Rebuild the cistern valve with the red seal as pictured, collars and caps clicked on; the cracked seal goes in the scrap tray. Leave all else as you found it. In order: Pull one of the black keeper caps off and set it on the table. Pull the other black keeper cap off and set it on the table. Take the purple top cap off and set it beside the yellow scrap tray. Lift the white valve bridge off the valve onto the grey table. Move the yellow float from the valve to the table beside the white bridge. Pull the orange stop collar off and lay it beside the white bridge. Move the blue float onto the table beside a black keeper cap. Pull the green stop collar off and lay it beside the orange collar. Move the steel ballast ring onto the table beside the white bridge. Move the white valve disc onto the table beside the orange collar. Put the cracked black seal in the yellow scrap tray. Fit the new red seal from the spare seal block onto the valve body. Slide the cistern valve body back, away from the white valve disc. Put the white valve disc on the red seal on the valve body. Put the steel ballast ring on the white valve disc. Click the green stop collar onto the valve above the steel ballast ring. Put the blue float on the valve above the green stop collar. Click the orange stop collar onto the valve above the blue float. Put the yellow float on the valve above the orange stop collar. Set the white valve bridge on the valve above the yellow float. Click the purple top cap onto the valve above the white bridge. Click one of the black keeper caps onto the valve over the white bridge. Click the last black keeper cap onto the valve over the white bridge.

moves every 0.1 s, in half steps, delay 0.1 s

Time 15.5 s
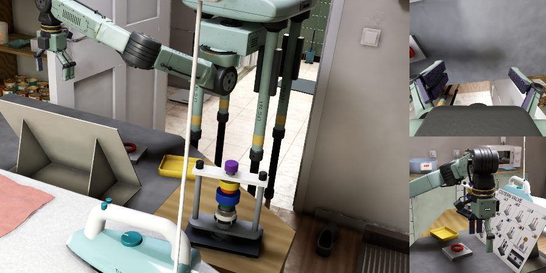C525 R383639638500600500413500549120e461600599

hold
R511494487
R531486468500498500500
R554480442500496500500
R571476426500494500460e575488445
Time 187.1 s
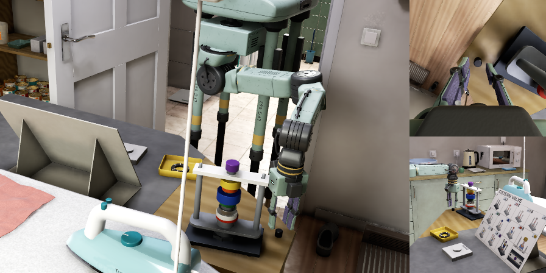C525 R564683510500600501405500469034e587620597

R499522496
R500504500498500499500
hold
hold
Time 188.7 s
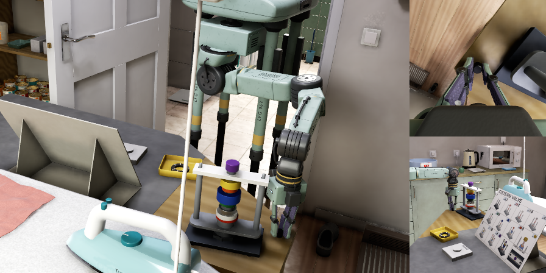C525 R564684510501600500405500470017e587621597

R512414505500516500500e496456509
R509396504500522500500e491450506
R500390502502524500500e484454502
R493386496502524500500e474452494
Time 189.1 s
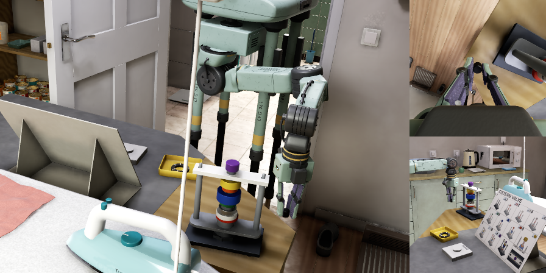C525 R566664511500600500401500483017e586611599

R481390490500524500500e465454484
R472392484500526500500e455456476
R460398477500526500500e443458466
R450408473500524500500e433462460
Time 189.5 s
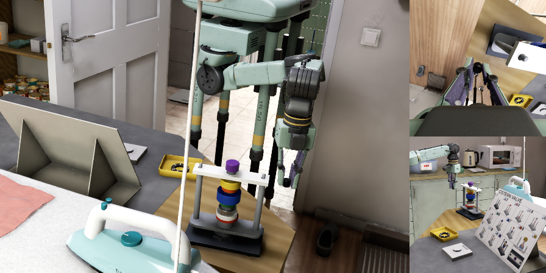C525 R561642507500600500400500501017e576602594

R441424469500522500500e426470456
R439442467500520500500
R448476471500516498500
R466508479500512498500
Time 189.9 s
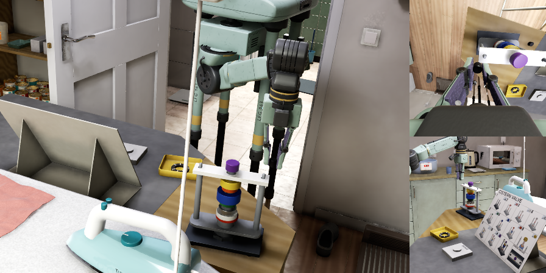C525 R549630501500600500401500516017e562598586

R483520490
R495516497
R500508500
hold
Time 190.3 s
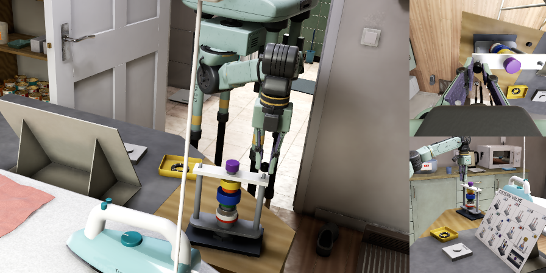C525 R547633500500600500402500518017e562600585

hold
hold
R500508500500502500500
R500518498
R500524498
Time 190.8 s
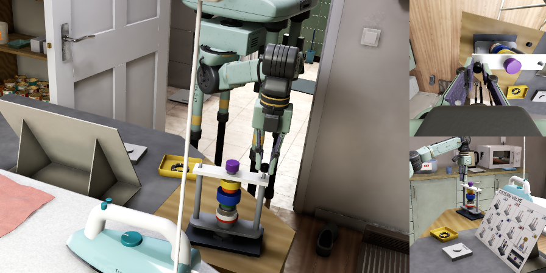C525 R547634500500600500402500519017e562600585

R500524498
R500522500
R500522502
R500528500
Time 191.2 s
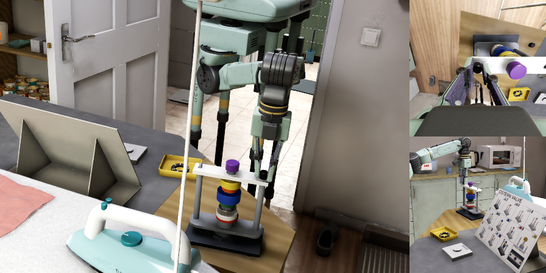C525 R547638500500600499402501519017e564602585

R500536500e511512502
Re509508502
R500538500504500501500
hold
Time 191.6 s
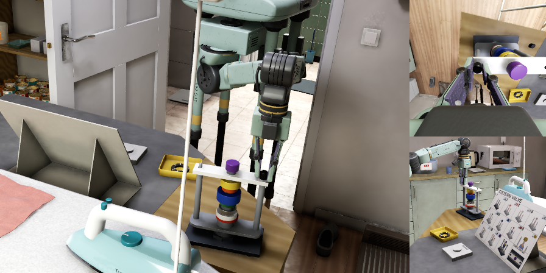C525 R547638500500600498402501519017e565601585

hold
R500526500
R500516500
R500506500
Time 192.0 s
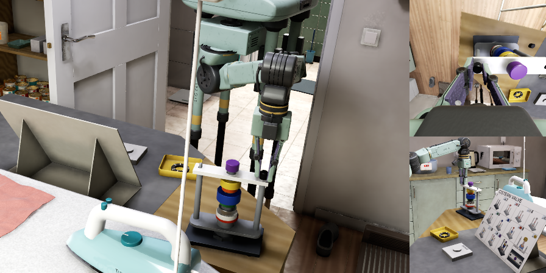C525 R547638500500600499402500519017e564602585

R498498500
R498496500
hold
hold
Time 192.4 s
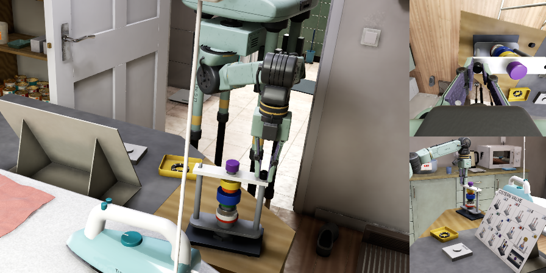C525 R547638500500600500402500519017e564602585

R500496502500500500513
hold
hold
hold
R500502498
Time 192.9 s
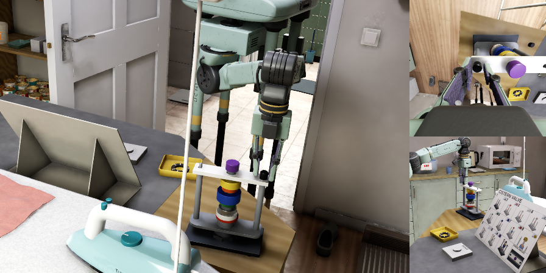C525 R547637500500600500402500519030e564601585

hold
R498484500
R496458501
R480430503
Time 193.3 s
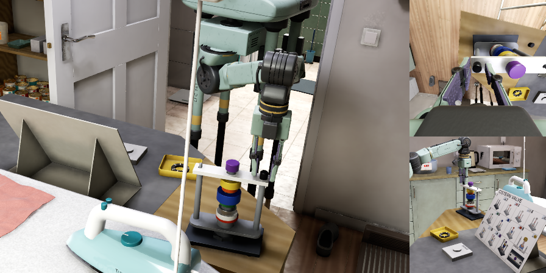C525 R546635500500600500402500519030e562600584

R456416506
R429426511500502500504e443462493
R404444513e445466495
R391476516e462480495
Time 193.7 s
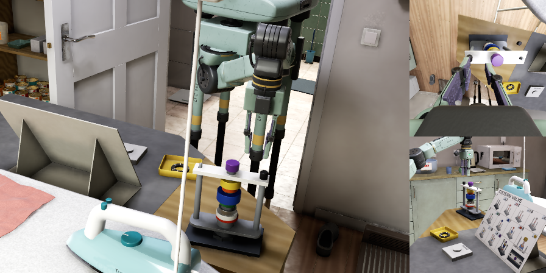C525 R536620501500600500402500520033e551593583

R384504515e473494492
R387526517e483504490
R391544516e487514487
R400562513e492522485
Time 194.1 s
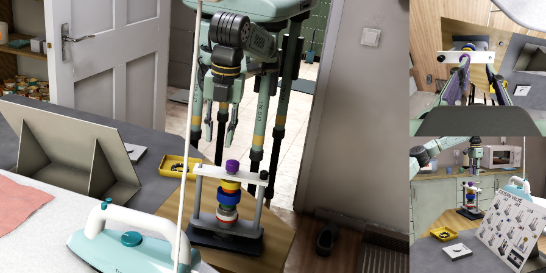C525 R513621505500600500402500520034e547593581

R408576512e494528483
R420588511e498534482
R432598510500502502500e502538481
R448606508e506544482
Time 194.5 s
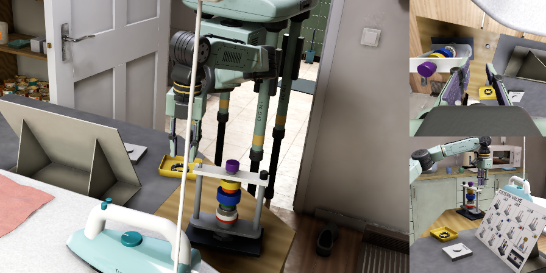C525 R495637507500600500402500520034e546600578

R460610505e508548482
R474616504e513550485
R486618501e515552486
R496608501e516550490
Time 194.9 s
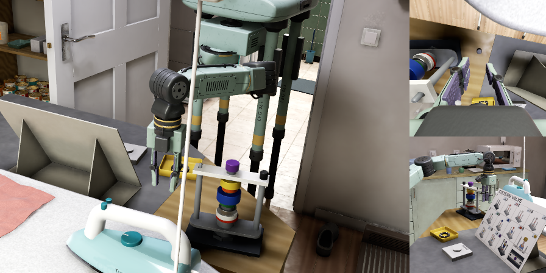C525 R487660508500600500402500521034e548610574

R498594500e513542493
R500566500
R500534500
R502512500
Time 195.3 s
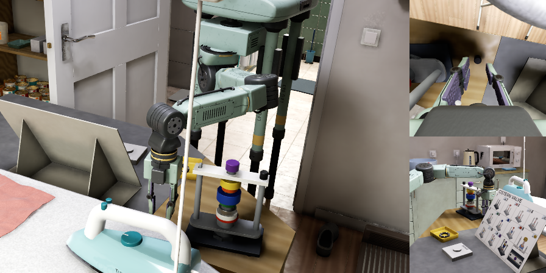C525 R487677508500600500402500521034e550616573

hold
hold
hold
R498524499
R497546497
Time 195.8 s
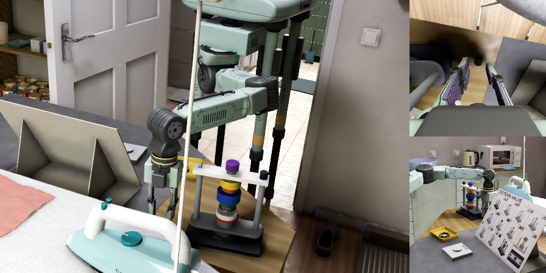C525 R487678508500600500402500521034e550618573

R500544498
R500520500500500498500
hold
R500502500
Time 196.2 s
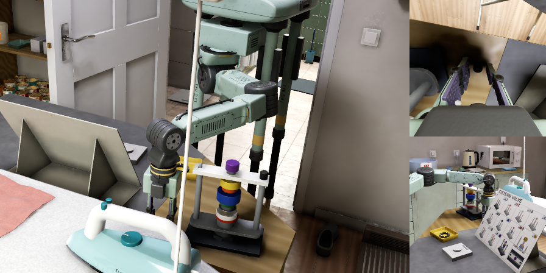C525 R487685508500600500402500521034e550621572

hold
R502500500500500500474
hold
hold
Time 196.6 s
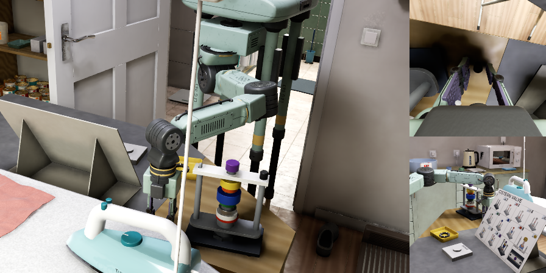C525 R487686508500600500402500521032e550621572

hold
hold
hold
hold
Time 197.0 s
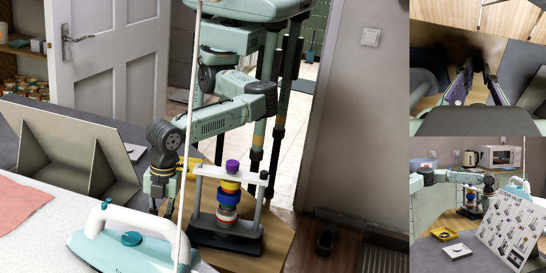C525 R487686508500600500402500521018e550621572

hold
hold
hold
R500474500
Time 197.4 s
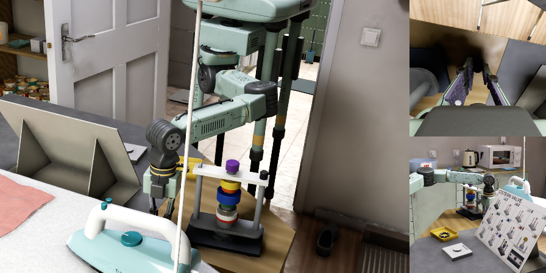C525 R487686508500600500402500521017e550621572

R500444500e495470503
R502412500e494454508
R506396501e492450508
R514390499e495448514
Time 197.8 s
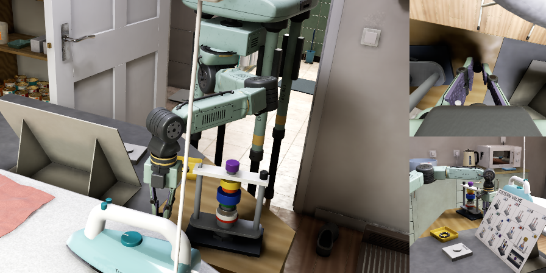C525 R487673508500600500402500521017e549613574

R520390499e495450514
R527392500e495452515
R535394500500498500500e498454517
R545396500e500456518
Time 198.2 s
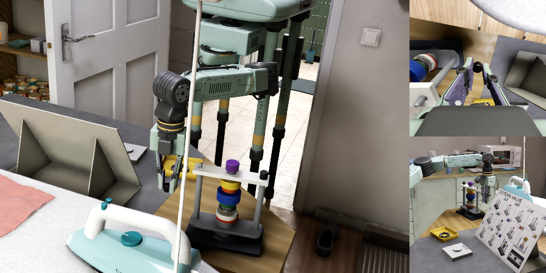C525 R492650508500600500402500520017e548603577

R553404500e502458518
R559420498
R561440498
R551476498502498500500
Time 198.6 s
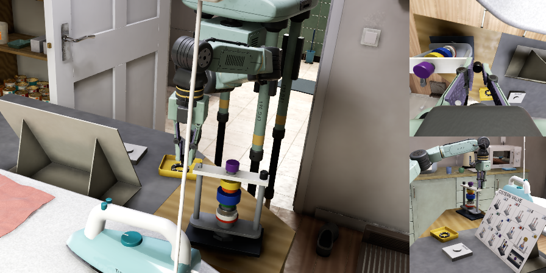C525 R503632507500600500402500520017e550596581

R534508498
R518522498
R506516501
hold
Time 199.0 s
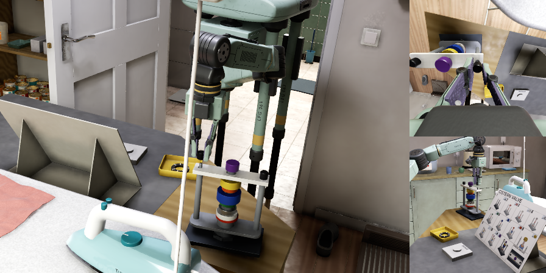C525 R509632507500600500402500519017e553597581

R500502500
hold
hold
R500508500
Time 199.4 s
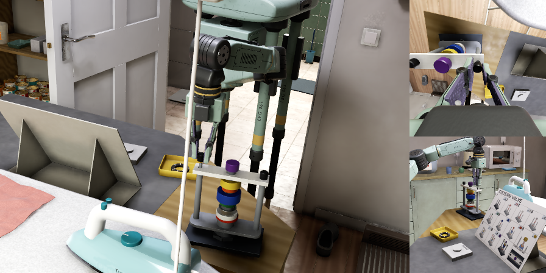C525 R509633507500600500402500519017e553597581

R500518502
R500524500
R500524500e509502504
R500524500e509504502
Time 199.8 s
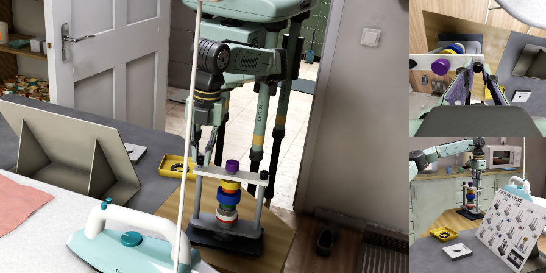C525 R509636507500600500402500519017e555599581

R500524500
R500528500
R500536498
R501538498502500500500
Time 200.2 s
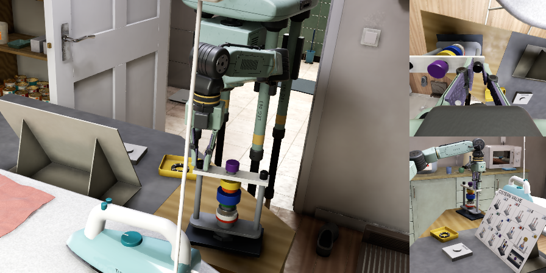C525 R509638507500600499402500519017e556599582

hold
hold
R502516500
R500500500
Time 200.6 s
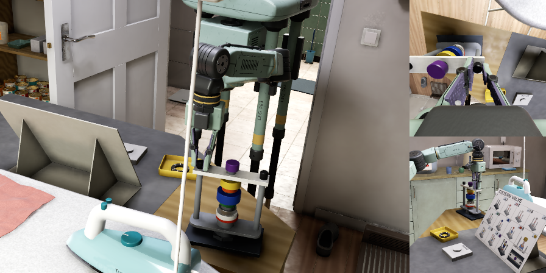C525 R509638507500600498402500519017e556599582

R500496500
hold
hold
R500496500500500500513
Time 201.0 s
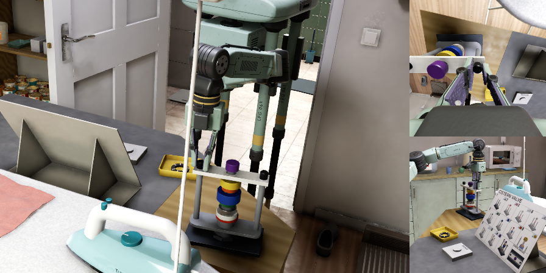C525 R509638507500600500402500519017e556599581

hold
hold
hold
hold
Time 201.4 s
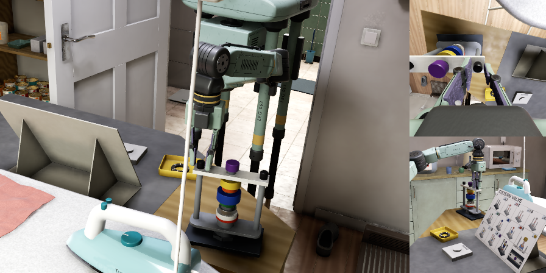C525 R509637507500600500402500519030e555599582

hold
R500496500
R500478500
R501454504500500500535e485476506
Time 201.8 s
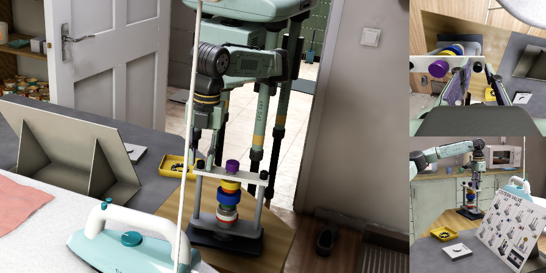C525 R509636507500600500402500519030e555599581

R505436519e494464518
R509428537
R512434559
R513448571
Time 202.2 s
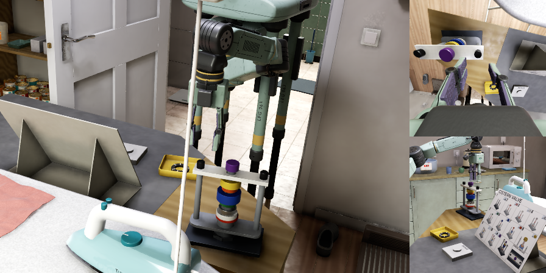C525 R511622514500600499402500519055e556591586

R513462565
R510474549e526478531
R504486526
hold
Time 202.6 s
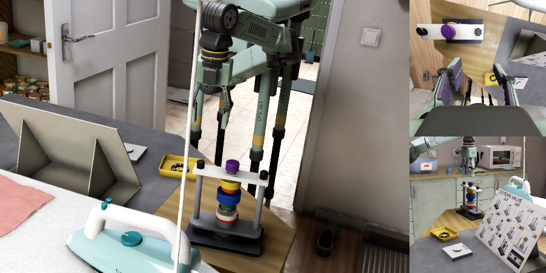C525 R513616524500600499402500519065e562587593

R500500500
hold
hold
hold
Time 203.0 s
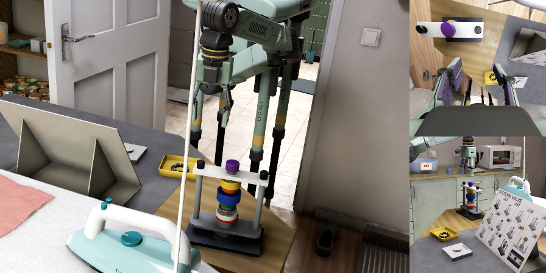C525 R513616524500600500402500519065e562587593

hold
hold
hold
hold
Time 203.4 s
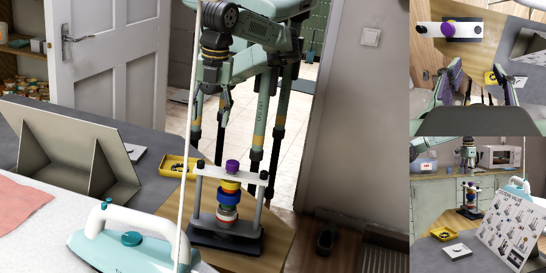C525 R513616524500600500402500519065e562587593

hold
hold
hold
hold
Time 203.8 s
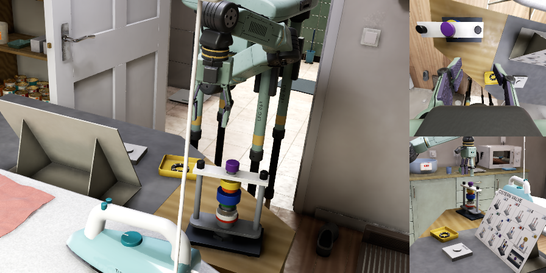C525 R513616524500600500402500519065e562587593

done
